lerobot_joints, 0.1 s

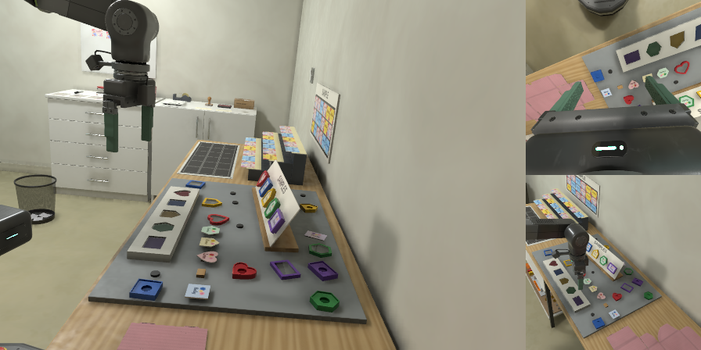R joints -14 20 82 0 78 14, 507 44 292, 0 0 -100, 0 100 0, 110. Torso joints 442. Base. Camera 960 -661 487, -23 93 -29, 96 26 10
{"j1.pos": -14.1, "j2.pos": 20.4, "j3.pos": 82.1, "j4.pos": 0.0, "j5.pos": 77.6, "j6.pos": 14.1, "grip.pos": 100, "t1.pos": 441.8, "forward.pos": 0.0, "left.pos": 0.0, "turn_left.pos": 0.0}

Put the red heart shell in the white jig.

{"j1.pos": -14.1, "j2.pos": 20.3, "j3.pos": 82.2, "j4.pos": 0.0, "j5.pos": 77.6, "j6.pos": 14.1, "grip.pos": 100, "t1.pos": 441.8, "forward.pos": 53.3, "left.pos": 14.4, "turn_left.pos": 6.3}
